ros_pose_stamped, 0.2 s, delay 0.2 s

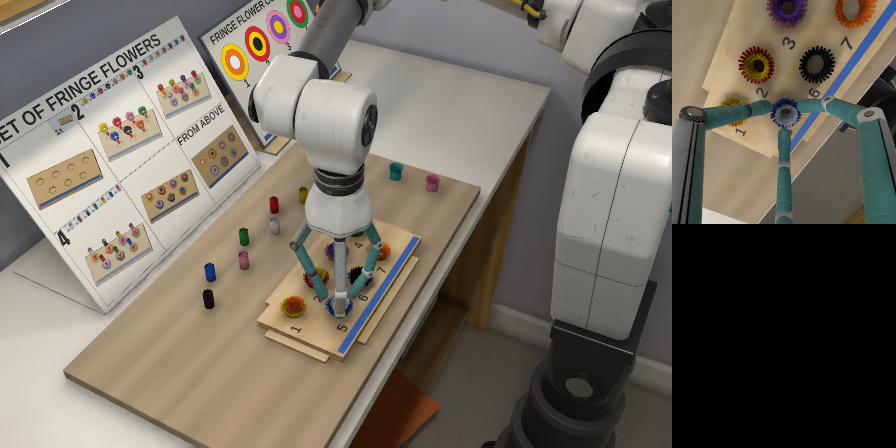R 332 69 59, 0 0 -100, -100 -5 0, 33, tips 0 -22 200, 21 12 200, -19 12 200. Base. Camera 10 626 756, 38 -65 -66, -86 -51 0
pose: {position: {x: 0.3322, y: 0.0691, z: 0.0589}, orientation: {x: -0.725, y: 0.689, z: 0.000, w: 0.001}}
gripper: {position: 0.0331}
thumb: {thumb_x: 0.0000, thumb_y: -0.0224, thumb_z: 0.1996}
index: {index_x: 0.0208, index_y: 0.0121, index_z: 0.1997}
middle: {middle_x: -0.0193, middle_y: 0.0116, middle_z: 0.2000}
base: {forward: 0.0000, left: 0.0000, turn_left: 0.000}

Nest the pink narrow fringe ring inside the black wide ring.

pose: {position: {x: 0.3309, y: 0.0645, z: 0.0731}, orientation: {x: -0.725, y: 0.689, z: 0.000, w: 0.001}}
gripper: {position: 0.0343}
thumb: {thumb_x: 0.0000, thumb_y: -0.0234, thumb_z: 0.1996}
index: {index_x: 0.0199, index_y: 0.0119, index_z: 0.1997}
middle: {middle_x: -0.0207, middle_y: 0.0124, middle_z: 0.2000}
